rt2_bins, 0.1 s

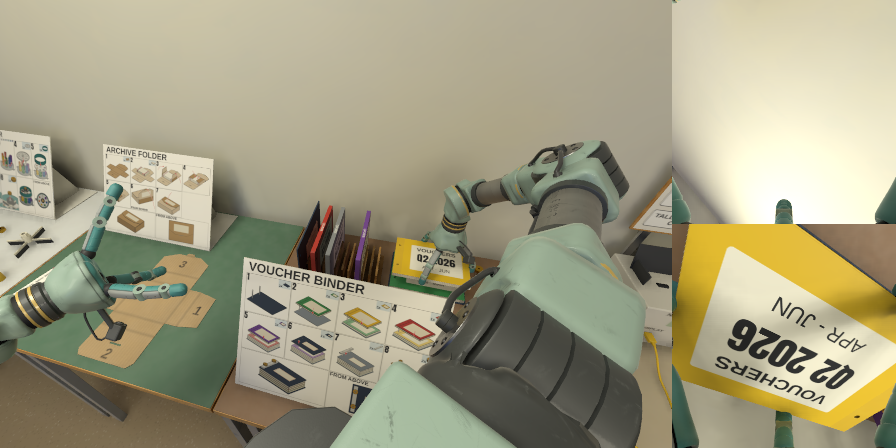R 243 -711 68, 2 -3 -100, 89 45 1, 142, tips 0 -87 143, 80 46 140, -80 46 140. L 541 -147 363, -8 -100 0, 50 -4 -87, 142, tips 0 109 127, 95 -55 129, -96 -55 129. Base. Head -49 40. Camera 81 -68 725, 50 -57 -65, -75 -66 0

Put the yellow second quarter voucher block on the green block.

0 128 128 122 128 128 128 0 128 128 128 128 128 128 128 128 128 128 128 128 128 128 128 0 128 128 128 128 128 128 128 128 128 128 128 128 128 128
